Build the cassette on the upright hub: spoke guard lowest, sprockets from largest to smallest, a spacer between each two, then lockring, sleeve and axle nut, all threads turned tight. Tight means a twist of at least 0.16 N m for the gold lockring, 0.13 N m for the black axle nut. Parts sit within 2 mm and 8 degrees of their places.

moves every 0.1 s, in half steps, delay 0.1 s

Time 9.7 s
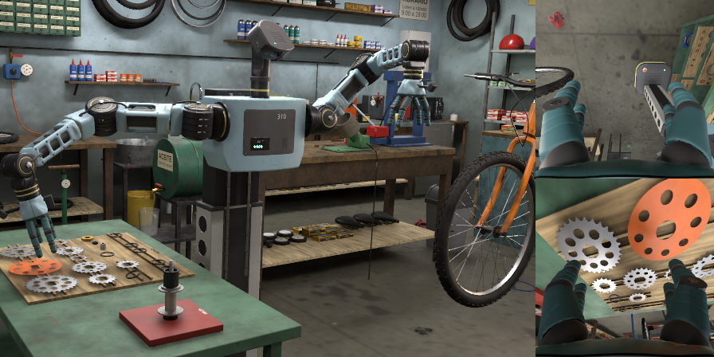C510 R351622663525596509468499595112t519434631i519566631m481566631r481434631e379540715 L612538747500600500418500443112t519566631i519434631m481434631r481566631e588498817

R475494529498500504500
hold
hold
hold
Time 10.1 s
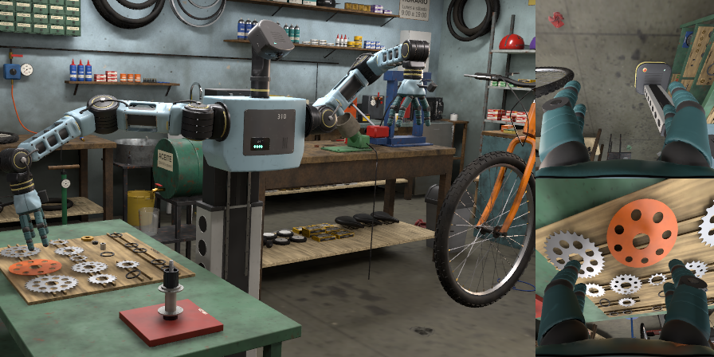C510 R346621668523597508468500595112t519434631i519566631m481566631r481434631e379539718 L612538747500600500418500443112t519566631i519434631m481434631r481566631e588498817

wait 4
R503498501
hold
hold
hold
Rt500509500i500491500m500491500r500509500
Rt500512500i500488500m500488500r500512500
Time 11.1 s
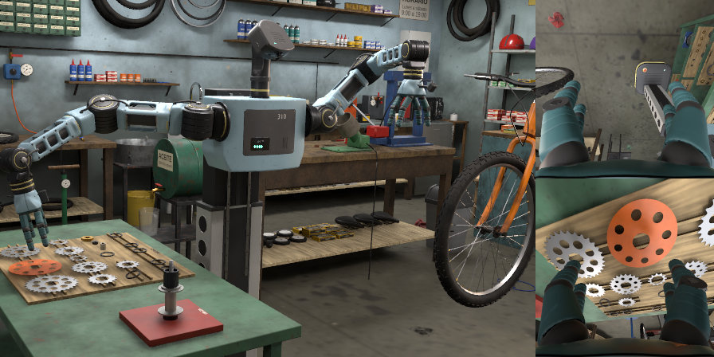C510 R347621667523597508468500595112t519435631i519565631m481565631r481435631e379539718 L612538747500600500418500443112t519566631i519434631m481434631r481566631e588498817

Rt500511500i500489500m500489500r500511500
Rt500511499i500490499m500490499r500510499
Rt500511500i500489500m500489500r500511500
Rt500511500i500489500m500489500r500511500
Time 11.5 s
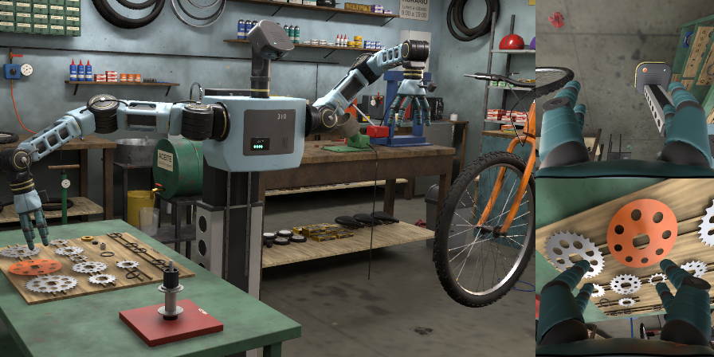C510 R347621667523597508468500595084t519450631i519551631m481551631r481449631e379539718 L612538747500600500418500443112t519566631i519434631m481434631r481566631e588498817

Rt500512500i500488500m500488500r500512500
Rt500512500i500489500m500489500r500511500
Rt500512500i500489500m500489500r500511500
Rt500505500i500488500m500488500r500512500
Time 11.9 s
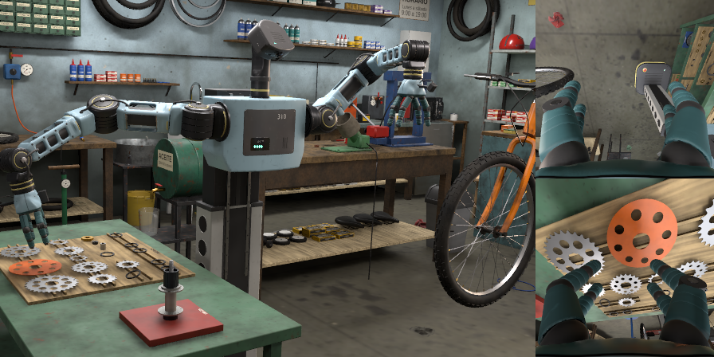C510 R347621667523597508468500595056t519465631i519538631m481538631r481462631e379539718 L612538747500600500418500443112t519566631i519434631m481434631r481566631e588498817

Rt500505500i500495500m500495500r500505500
Ri500495500m500495500r500505500
Rt500504499i500495499m500495499r500505499
Rt500501500i500497500m500497500r500503500
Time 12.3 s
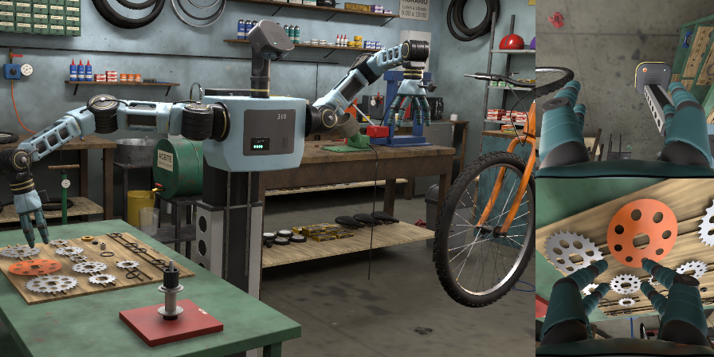C510 R347621667523597508468500595042t519472631i519530631m481530631r481470631e379539718 L612538747500600500418500443112t519566631i519434631m481434631r481566631e588498817

R503506501
R504522500
R507542496500498500500
R508560493
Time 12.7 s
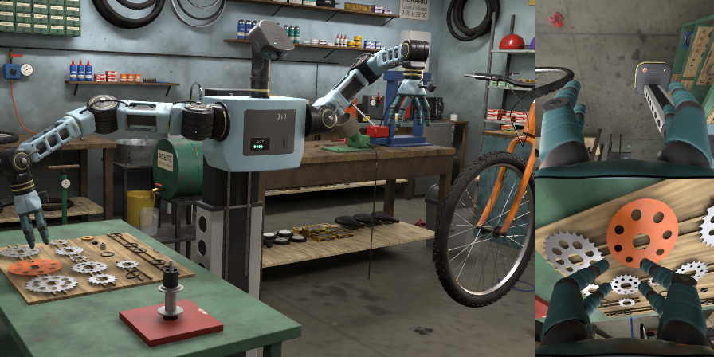C510 R347623667523597508468500595039t519472631i519528631m481528631r481472631e379540717 L612538747500600500418500443112t519566631i519434631m481434631r481566631e588498817

R508570490
R508570493499498503500
R506560494
R503546498e503530489
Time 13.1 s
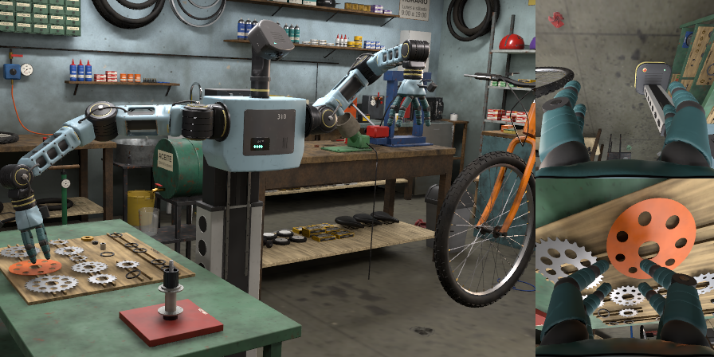C510 R348636666523597508467500594039t519472631i519528631m481528631r481472631e380546712 L612538747500600500418500443112t519566631i519434631m481434631r481566631e588498817

R502532499
hold
hold
hold
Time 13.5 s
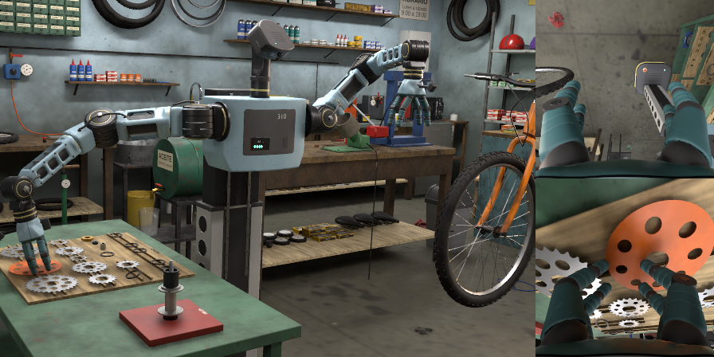C510 R349640666522597508466500594039t519472631i519528631m481528631r481472631e380549711 L612538747500600500418500443112t519566631i519434631m481434631r481566631e588498817

R501500502t500505500i500494500m500494500r500506500
hold
Rt500505500i500494500m500494500r500506500
Rt500505500i500494500m500494500r500506500
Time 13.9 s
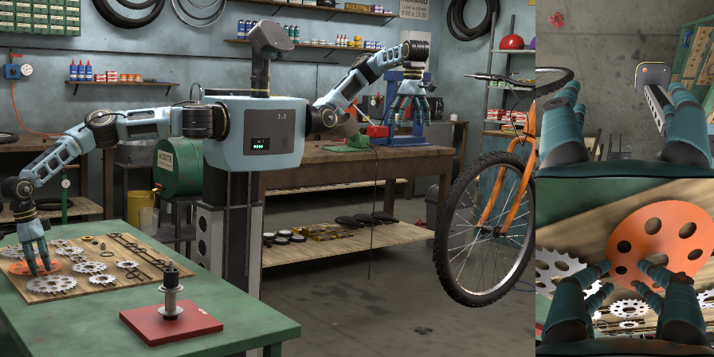C510 R349640666522597508466500594031t519476631i519523632m481522631r481478631e380549711 L612538747500600500418500443112t519566631i519434631m481434631r481566631e588498817

Rt500501500i500498500m500498500r500502500
Rt500506498i500491497m500493497r500507497
Rt500511496i500483494m500486494r500514494
Rt500515495i500476491m500481492r500519492
